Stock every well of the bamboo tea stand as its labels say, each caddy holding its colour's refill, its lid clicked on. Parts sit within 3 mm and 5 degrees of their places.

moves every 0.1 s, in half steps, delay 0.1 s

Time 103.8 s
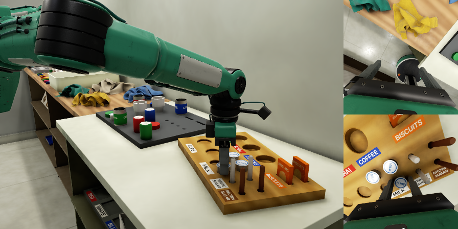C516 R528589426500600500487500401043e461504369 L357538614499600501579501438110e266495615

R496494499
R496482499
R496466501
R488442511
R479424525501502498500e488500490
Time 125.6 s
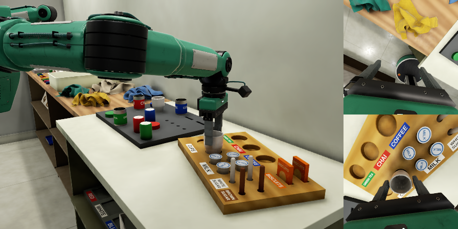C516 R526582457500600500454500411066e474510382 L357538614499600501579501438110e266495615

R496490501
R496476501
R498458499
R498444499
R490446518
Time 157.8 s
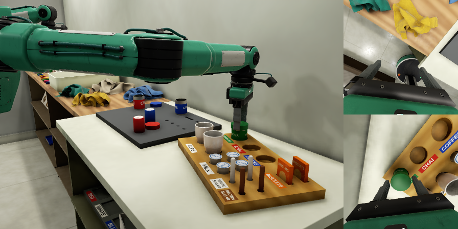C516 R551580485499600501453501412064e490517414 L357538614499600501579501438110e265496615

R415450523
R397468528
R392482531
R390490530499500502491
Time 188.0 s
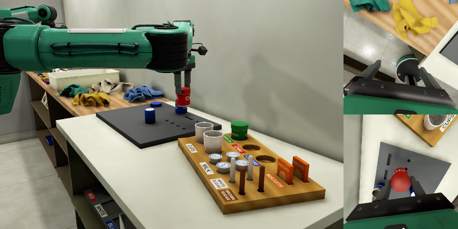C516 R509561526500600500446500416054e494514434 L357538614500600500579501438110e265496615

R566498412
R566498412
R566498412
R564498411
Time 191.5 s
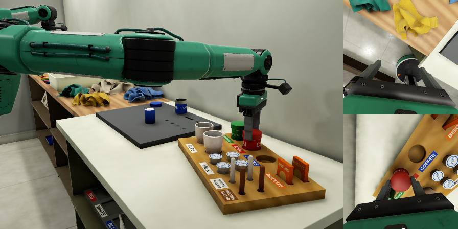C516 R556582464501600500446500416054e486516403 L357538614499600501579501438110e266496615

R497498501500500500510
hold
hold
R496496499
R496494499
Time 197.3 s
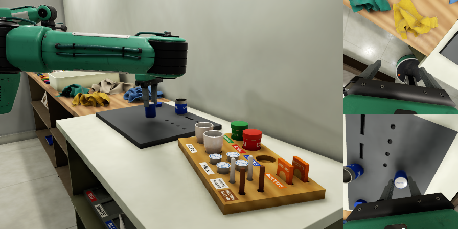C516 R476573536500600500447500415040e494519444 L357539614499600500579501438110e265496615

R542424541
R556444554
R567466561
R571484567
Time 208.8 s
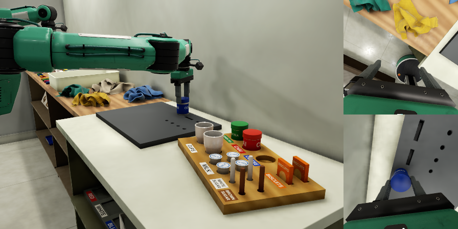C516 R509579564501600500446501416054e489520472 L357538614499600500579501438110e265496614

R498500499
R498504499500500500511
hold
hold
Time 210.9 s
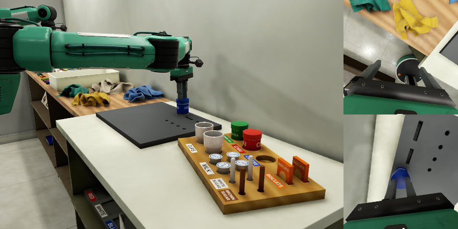C516 R508576564501600500446501416024e489519472 L356538614500600501579501438110e265496614

R501536496
R501536498
R501532498
R501514496
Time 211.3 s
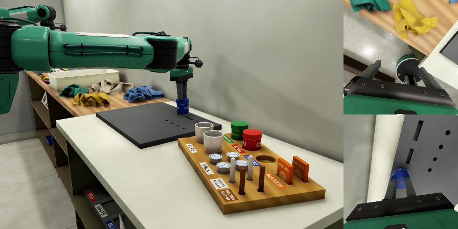C516 R508576564502600500446501416024e489520473 L356538614500600501579501438110e266496615

R501494496
R501490496
R499490496502500501540
R497490495502500501540
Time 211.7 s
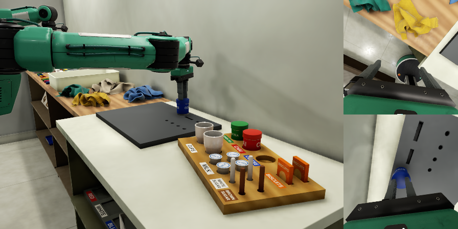C516 R509576564501600499446500416024e489519473 L357539615499600500579501438110e266496615

R497494497500500500537
R498498499
R500502500
R501512498
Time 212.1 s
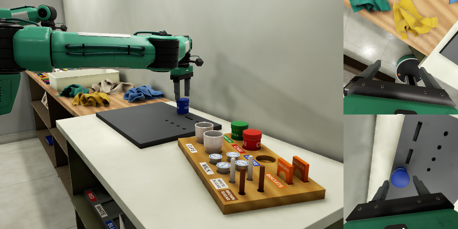C516 R508575564501600499446500416068e489519472 L357538614500600500579501438110e265496614

R499520497
R499520497
R499512497
R499506497
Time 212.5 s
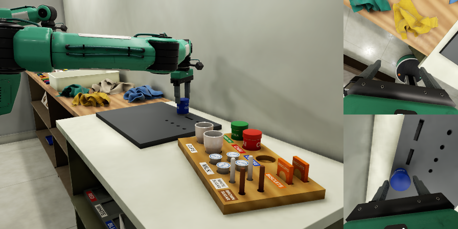C516 R508579564501600499446500416068e489520472 L357538614499600500579501438110e265496614

hold
hold
R500498500500500500460
R500498500500500500460
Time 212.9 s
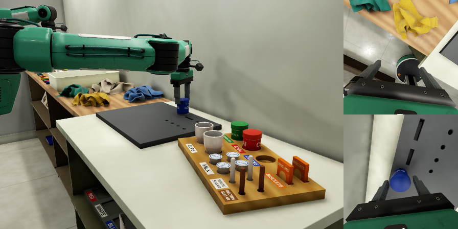C516 R508580564501600499446500416068e489521472 L357538614500600500579501438110e265496614

R499498497500500500460
R499498497501500498490
R499498497501500498490
R499498497500500500490
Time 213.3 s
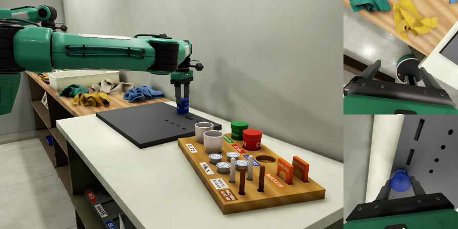C516 R508580564501600499446500416054e489521472 L357538614500600500579501438110e265496614

R499494497
R499478497
R498462499
R499468497
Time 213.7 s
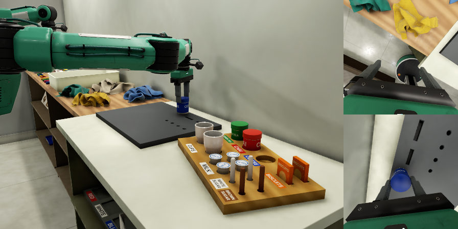C516 R508577564501600499446500416054e489520472 L357538614499600500579501438110e265496614

R499486497
hold
hold
hold
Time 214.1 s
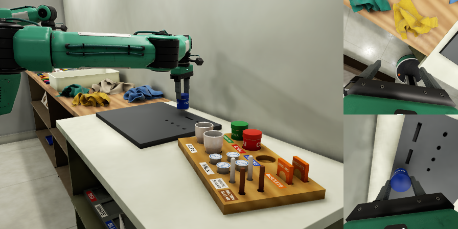C516 R508574564501600499446500416054e490519472 L357538614499600500579501438110e265496614

hold
R498482499
R500464494e501480504
R508448475
R520442452
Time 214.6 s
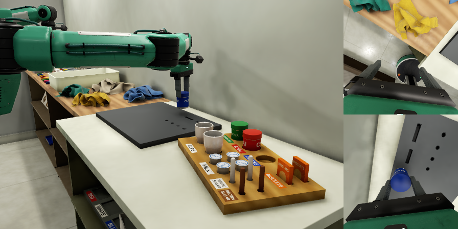C516 R508571564501600499446500416054e490517472 L357538614499600500579501438110e265496614

R531454424
R538468405
R544482394
R544488394
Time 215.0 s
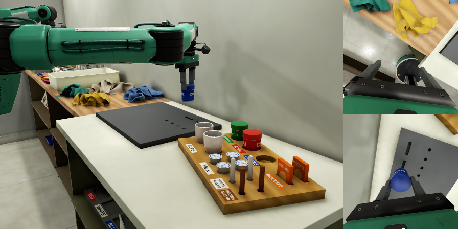C516 R515562549501600500446500416054e493513458 L357538614500600500579501438110e265496614

R544494394
R542498394
R542500394
R544498394
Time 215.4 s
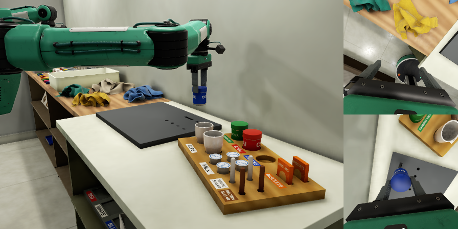C516 R524561527501600500446500416054e494513439 L357538614500600500579501438110e265496614

R544498394
R542498396
R542498396
R543496396
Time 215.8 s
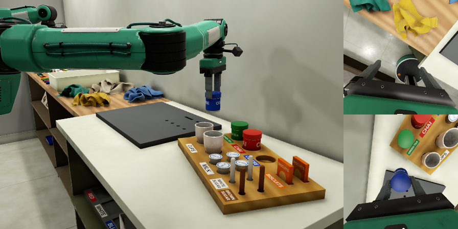C516 R534561505501600500446500416054e492513421 L357538614499600500579501438110e265496614

R544496394
R542498394
R542498396
R543498396
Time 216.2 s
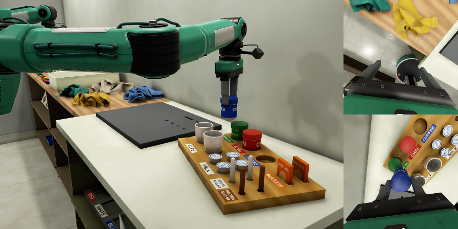C516 R544561482501600500446500416054e488513408 L357538614499600500579501438110e265496615

R543500396
R542502396
R541510398
R539518403
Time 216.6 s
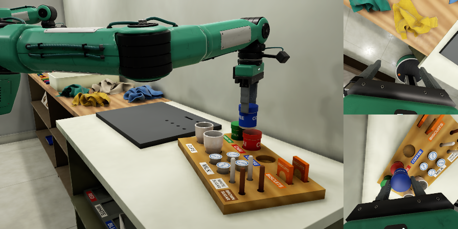C516 R553561460500600500446500416054e484513398 L357538614499600501579501438110e265496615

R531534424
R520546450
R508546475
R501534492
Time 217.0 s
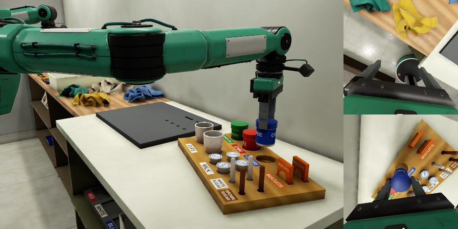C516 R560569444500600499446500416054e481513394 L357538614499600501579501438110e266496615

R498516499
hold
hold
hold
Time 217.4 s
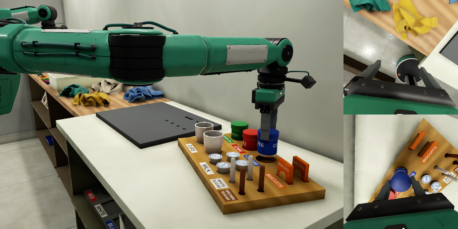C516 R561574443501600499446500416054e481514394 L357538614499600501579501438110e266496615

hold
hold
R496496501
hold
R496496501
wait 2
R498506499502500501500
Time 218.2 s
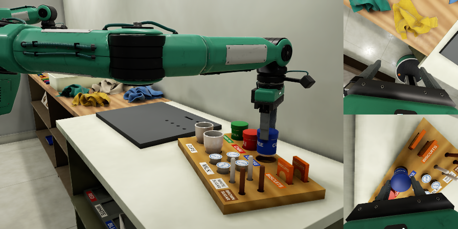C516 R561574443501600499446500416054e481514394 L357538614499600501579501438110e266496615

R499516497503500503500
R497522497
R496520499
R496520499
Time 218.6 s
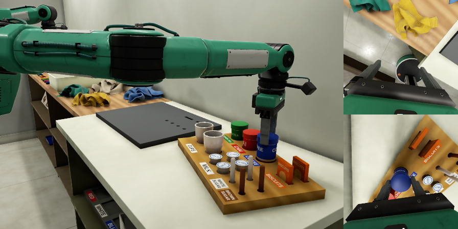C516 R561578443499600501446500416054e481514394 L357538614499600501579501438110e266496615

R497518501
R498512499
R498504499e505496506
Re503494503
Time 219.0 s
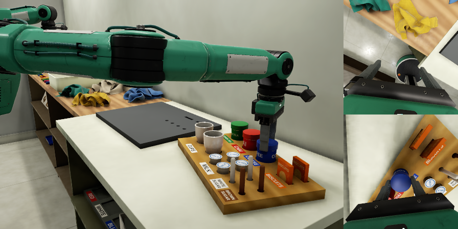C516 R561582443499600501446500416054e482515394 L357538614499600501579501438110e266496615

hold
hold
hold
R498498499500500500510
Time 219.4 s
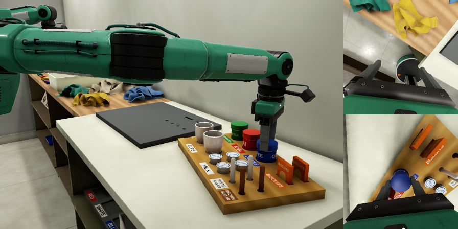C516 R561582443499600501446500416054e482514394 L357538614499600501579501438110e266496615

R498498499500500500509
hold
R496496501
R496494501
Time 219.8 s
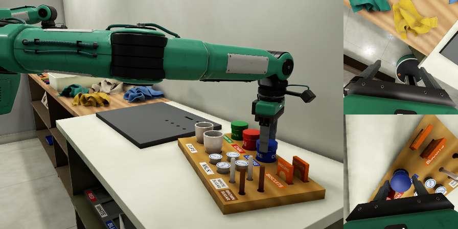C516 R561582443499600501446500416063e482514395 L357538614499600501579501438110e266496615

R498484499
R498472499
R496448499
R496426499
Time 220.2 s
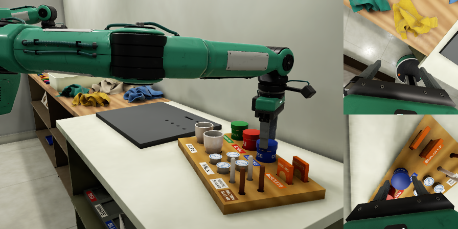C516 R561578443499600501446500416063e482514394 L357538614499600501579501438110e266496615

R494408498
R489404494
R480410490
R472424483
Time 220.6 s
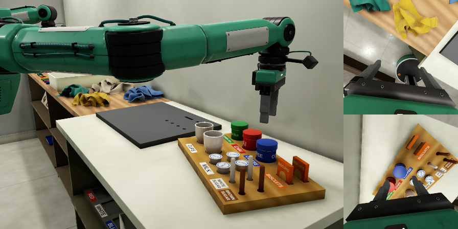C516 R560560442499600501446500416063e481512393 L357538614499600501579501438110e266496615

R459454477
R452486472499500497500
R461508477
R476514488
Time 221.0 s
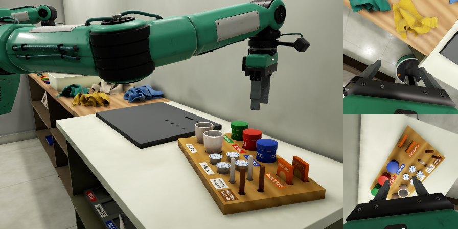C516 R552552437501600500446501416063e476511385 L357538614499600501579501438110e266496615

R490510497
hold
hold
hold
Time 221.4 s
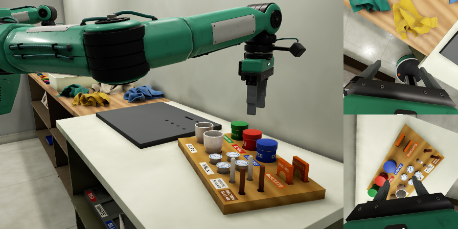C516 R550555436500600500446500416063e474511383 L357538614499600500579501438110e266496615

hold
hold
hold
hold
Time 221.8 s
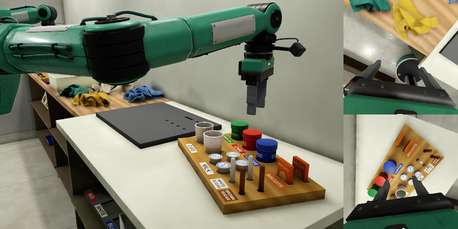C516 R550554436500600500446500416063e474511383 L357538614499600501579501438110e266496615

hold
hold
hold
hold
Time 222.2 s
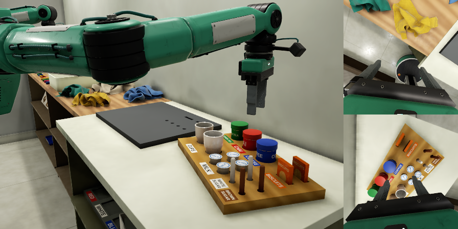C516 R550555436500600500446500416063e474511383 L357538614499600501579501438110e266496615

done
